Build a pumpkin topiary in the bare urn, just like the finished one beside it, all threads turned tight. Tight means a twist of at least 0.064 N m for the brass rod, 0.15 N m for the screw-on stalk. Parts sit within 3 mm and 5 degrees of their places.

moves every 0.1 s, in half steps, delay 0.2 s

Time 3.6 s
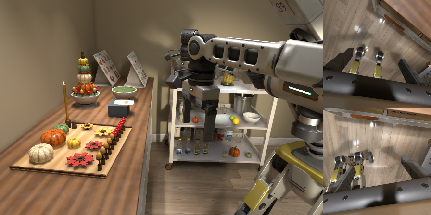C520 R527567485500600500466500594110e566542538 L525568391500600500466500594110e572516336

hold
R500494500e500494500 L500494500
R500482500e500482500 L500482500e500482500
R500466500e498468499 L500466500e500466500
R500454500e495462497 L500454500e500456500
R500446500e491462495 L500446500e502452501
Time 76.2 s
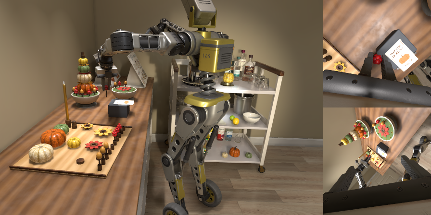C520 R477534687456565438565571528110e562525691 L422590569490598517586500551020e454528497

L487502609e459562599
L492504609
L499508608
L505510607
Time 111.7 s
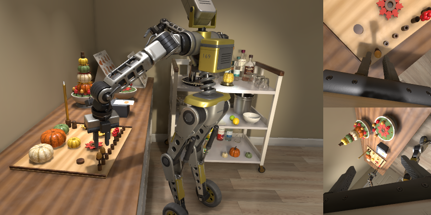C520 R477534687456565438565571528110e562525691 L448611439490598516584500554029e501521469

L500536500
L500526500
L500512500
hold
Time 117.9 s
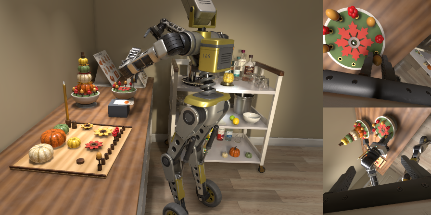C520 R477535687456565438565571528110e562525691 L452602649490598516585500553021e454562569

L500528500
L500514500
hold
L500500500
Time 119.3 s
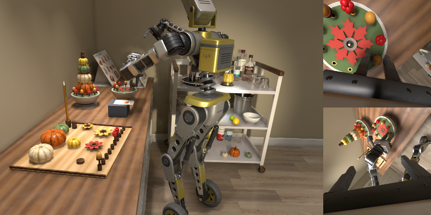C520 R477534687456565438565571528110e562525691 L452608649490598516585500553032e455565569

L500468500
L500444493e484476500
L496432479
L490452446
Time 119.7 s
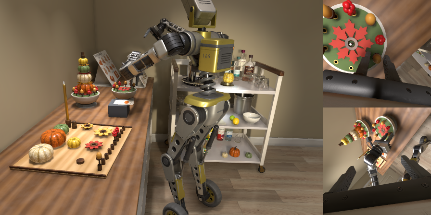C520 R477534687456565438565571528110e562525691 L452603649490598516585500553032e454562569

L489480412500502500500
L487498395
L485504394
L484508396
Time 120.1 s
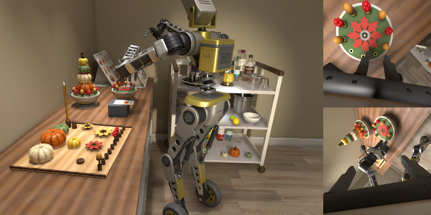C520 R477535687456565438565571528110e562525691 L450595634490598517585500553032e449561553

L485508394
L487508395
L487508395
L487510395
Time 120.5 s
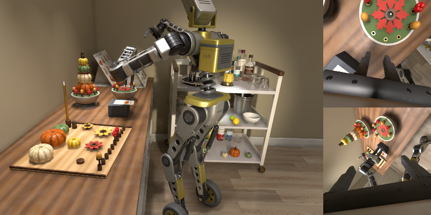C520 R477534687456565438565571528110e562525691 L447596611490598517585500553032e448558529

L490510394
L492508395498502499500
L494508395
L497508394
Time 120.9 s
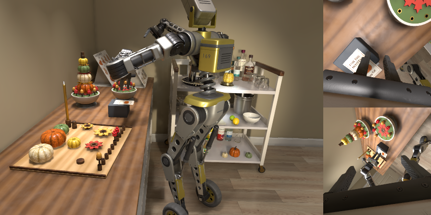C520 R477534687456565438565571528110e562525691 L444598588490598517585500552032e452544504

L497508394
L499506395e547350463
L502506394
L502506394
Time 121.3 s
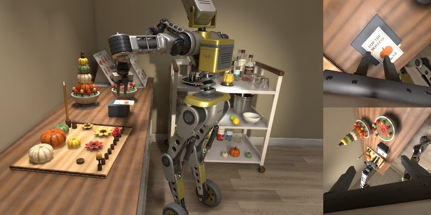C520 R477534687456565438565571528110e562525691 L444600565490598516586500552032e461511491

L506508395500502500500
L508508396
L510508397
L512508396
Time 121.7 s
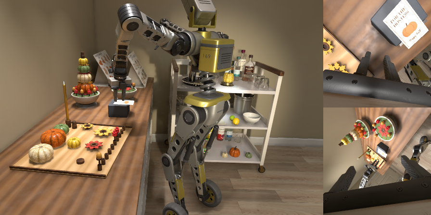C520 R477535687456565438565571528110e562525691 L445601541491598516586500551032e471491490

L512508396
L511508395
L515510395
L517512396
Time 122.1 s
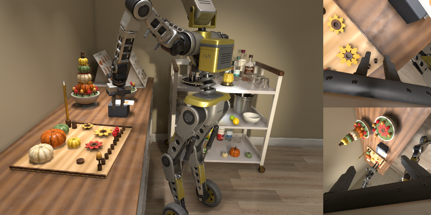C520 R477535687456565438565571528110e562525691 L447603518490598516586500552032e481485487

L516512401498502499497
L514512413
L512512428500502500500
L509512449
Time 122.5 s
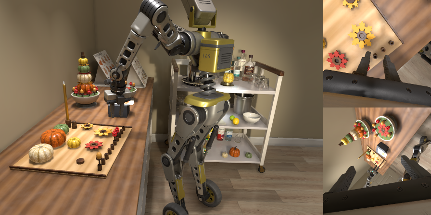C520 R477534687456565438565571528110e562525691 L450605496490598517586500551029e496492478

L507512469
L502508485
hold
hold
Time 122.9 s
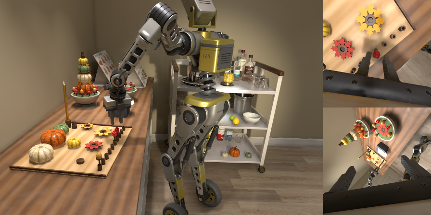C520 R477534687456565438565571528110e562525691 L452608486490598517586500551029e500496475

hold
L501510503
L501524505
L500536504
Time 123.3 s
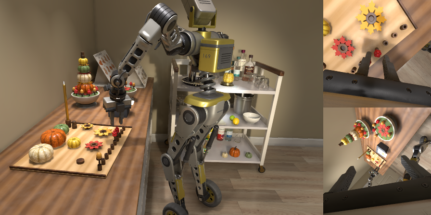C520 R477534687456565438565571528110e562525691 L452609486490598517586500551029e500496475

L499540502
L499536502
L500524500
L500512500
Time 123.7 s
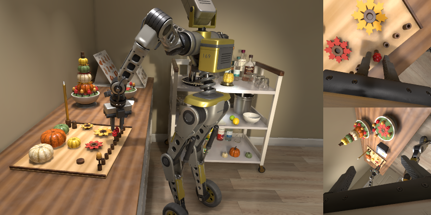C520 R477534687456565438565571528110e562525691 L452617487490598517586500551029e495501474

hold
hold
L501500498500500500489
hold
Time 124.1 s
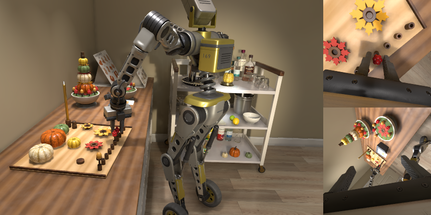C520 R477534687456565438565571528110e562525691 L452619487490598517586500551029e494503474

hold
hold
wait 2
L502484501
L501464503
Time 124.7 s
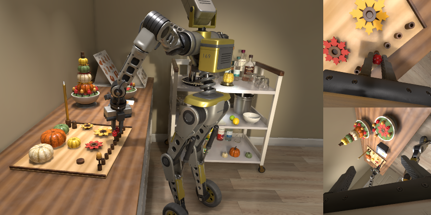C520 R477534687456565438565571528110e562525691 L452619487490598517586500551020e494503474

L498438503
L493422512
L480438546
L464464581
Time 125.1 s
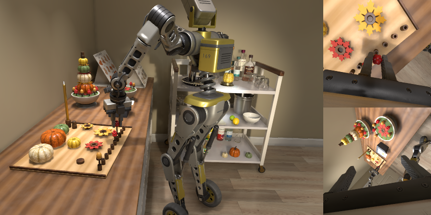C520 R477534687456565438565571528110e562525691 L452606488490598517586500551020e500495476

L457482598e429472535
L458490600e422480538
L459494601e427492534
L457494602e433502531
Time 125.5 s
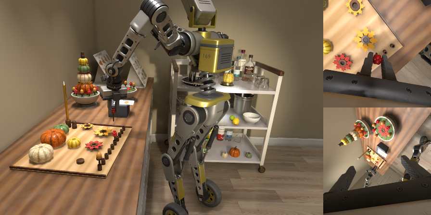C520 R477535687456565438565571528110e562525691 L443601507491598516586500550020e487488483

L458494603e440512527
L461494602
L465492603
L469494605
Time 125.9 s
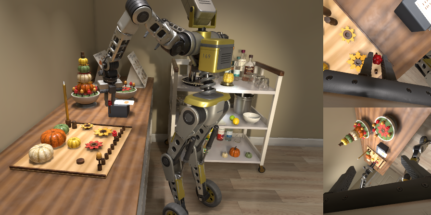C520 R477535687456565438565571528110e562525691 L434599530491598516586500550020e474490489

L474494608
L479494608
L486494608
L492494609
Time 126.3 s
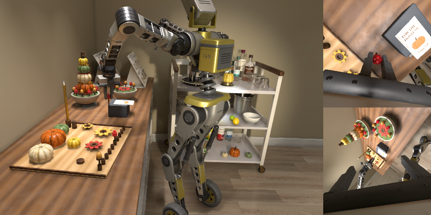C520 R477534687456565438565571528110e562525691 L429598553491598516586500550020e462504491

L496494609
L502494608e470670559
L508494609
L514494610
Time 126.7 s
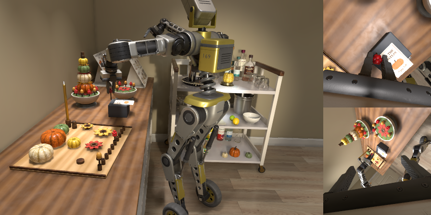C520 R477534687456565438565571528110e562525691 L428597577491598517586500551020e454539499

L520496609
L520496609
L520496609
L520498604
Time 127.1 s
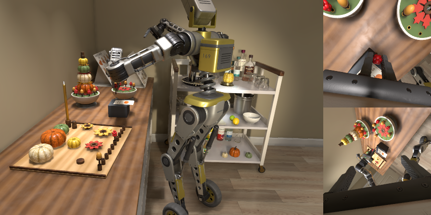C520 R477534687456565438565571528110e562525691 L431596601490598517586500551020e449558523

L518500592
L515502578
L510506554
L506508534
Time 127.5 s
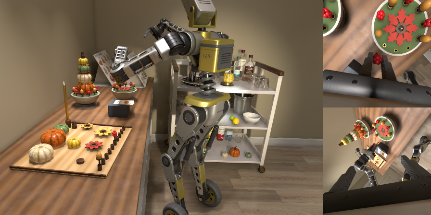C520 R477534687456565438565571528110e562525691 L435596622490598516586500551020e449562544

L503506515
hold
hold
hold
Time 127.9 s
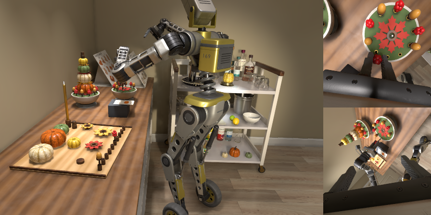C520 R477534687456565438565571528110e562525691 L436597626490598517586500551020e449563548

hold
L501514498
L501528498499500502500
L498536499
L499538502
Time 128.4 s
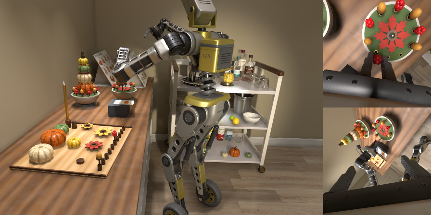C520 R477534687456565438565571528110e562525691 L436600626490598516586500551020e450564548

L500536500
L500528500
L500514500
hold
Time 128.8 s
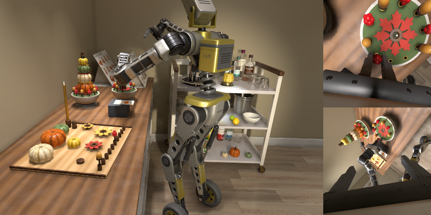C520 R477534687456565438565571528110e562525691 L436607626490598516586501550020e451566547

hold
hold
L500500500500500500511
hold
hold
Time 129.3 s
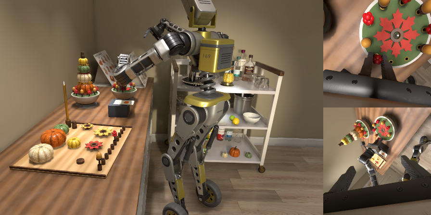C520 R477534687456565438565571528110e562525691 L436608626490598516586501551025e451566547

hold
hold
hold
hold
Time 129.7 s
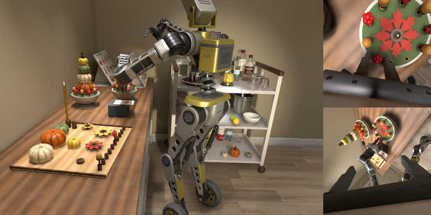C520 R477534687456565438565571528110e562525691 L436608626490598516586501550031e451566547

hold
hold
hold
hold
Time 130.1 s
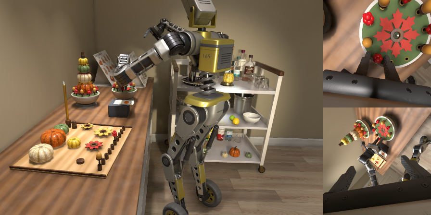C520 R477534687456565438565571528110e562525691 L436608626490598516586501550031e451566547

hold
hold
hold
hold
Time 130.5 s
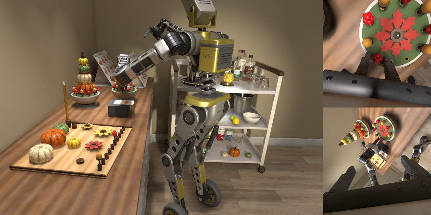C520 R477534687456565438565571528110e562525691 L436608626490598516586501550031e451566547

hold
hold
hold
hold
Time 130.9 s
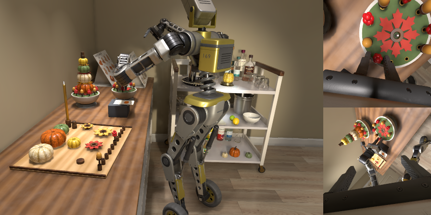C520 R477534687456565438565571528110e562525691 L436608626490598516586501550031e451566547

L500486500
L499466497
L498444492
L494432478
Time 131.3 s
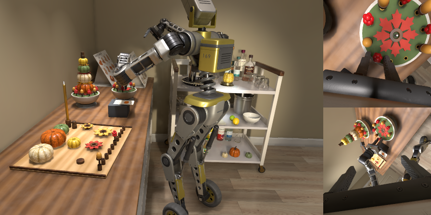C520 R477534687456565438565571528110e562525691 L436604626490598516586501551031e451565547

L488452445
L483482411
L480500396
L481504394
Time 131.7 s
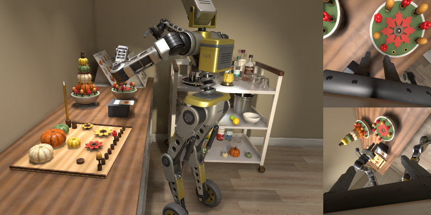C520 R477535687456565438565571528110e562525691 L434594614489598516586501551031e448561537

L481506394
L480508396
L481510394
L484510393e525400399
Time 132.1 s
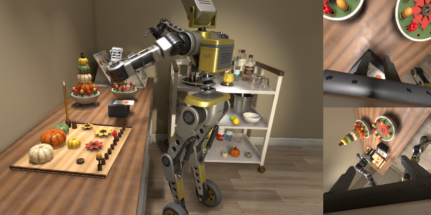C520 R477534687456565438565571528110e562525691 L429596591489598517586501550031e451553512

L487510395e524360412
L492508395e526330439
L497508394501500498500
L502506394
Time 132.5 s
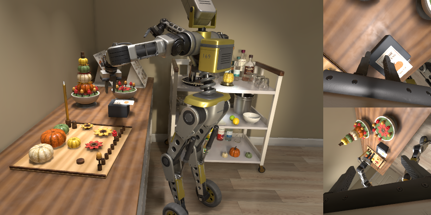C520 R477534687456565438565571528110e562525691 L426598567490598516586501550031e457524494

L503506393
L507506393
L513508394
L519508396
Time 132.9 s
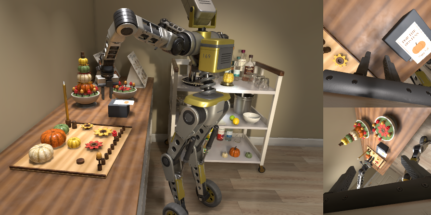C520 R477535687456565438565571528110e562525691 L428600544490598517586500550031e465497492

L526510397
L532510398
L536510398
L539510398
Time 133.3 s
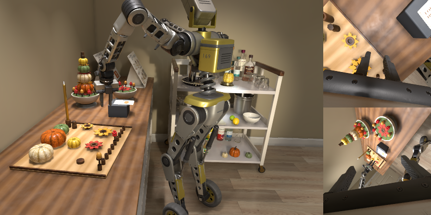C520 R477535687456565438565571528110e562525691 L433602521490598518586500551031e475490488

L541510399498500499500
L541510401498500499497
L543512402
L542512404
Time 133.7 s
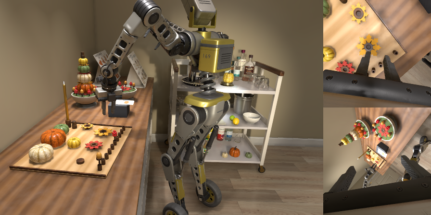C520 R477534687456565438565571528110e562525691 L441604499490598517586500551028e489491480

L536514415
L529514431
L521512452
L513512470
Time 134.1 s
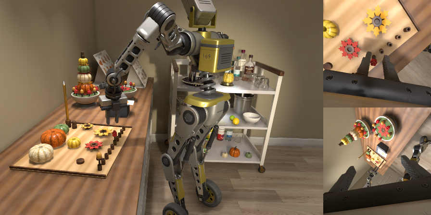C520 R477534687456565438565571528110e562525691 L449607481490598517586500551028e500497475

L505508487
L502502497
hold
hold
